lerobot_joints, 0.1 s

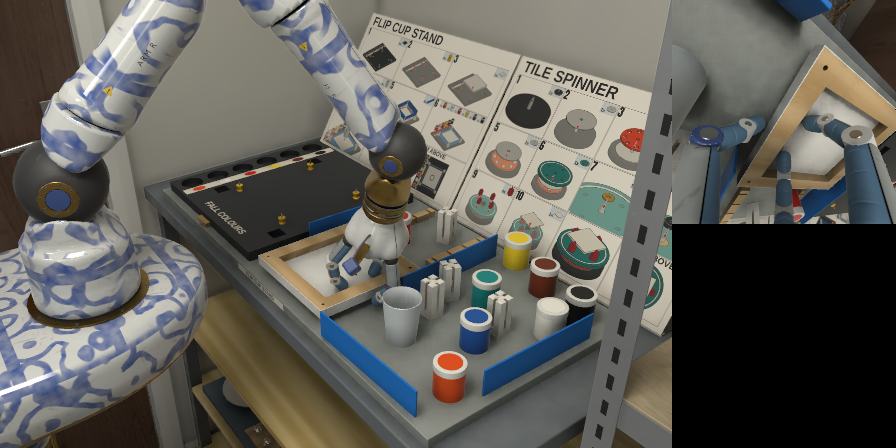R joints 20 33 -10 114 28 46 -142, 428 -134 44, -1 28 -96, 0 96 28, 50, tips 0 -33 146, 29 17 146, -29 16 147. Torso joints 572. Base. Camera -85 -847 644, 47 73 -49, 83 -56 -3
{"j1.pos": 20.5, "j2.pos": 33.3, "j3.pos": -10.4, "j4.pos": 113.7, "j5.pos": 27.9, "j6.pos": 45.7, "j7.pos": -141.7, "grip.pos": 35, "thumb_x.pos": 0.0, "thumb_y.pos": -32.8, "thumb_z.pos": 146.5, "index_x.pos": 28.6, "index_y.pos": 16.5, "index_z.pos": 146.5, "middle_x.pos": -28.5, "middle_y.pos": 16.5, "middle_z.pos": 146.9, "t1.pos": 571.9, "forward.pos": 0.0, "left.pos": 0.0, "turn_left.pos": 0.0}

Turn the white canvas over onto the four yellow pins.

{"j1.pos": 20.4, "j2.pos": 33.2, "j3.pos": -10.4, "j4.pos": 113.7, "j5.pos": 27.9, "j6.pos": 45.7, "j7.pos": -141.7, "grip.pos": 22, "thumb_x.pos": 0.0, "thumb_y.pos": -20.8, "thumb_z.pos": 146.4, "index_x.pos": 18.6, "index_y.pos": 10.5, "index_z.pos": 146.5, "middle_x.pos": -17.5, "middle_y.pos": 10.5, "middle_z.pos": 146.9, "t1.pos": 571.9, "forward.pos": 0.1, "left.pos": -0.1, "turn_left.pos": 0.0}
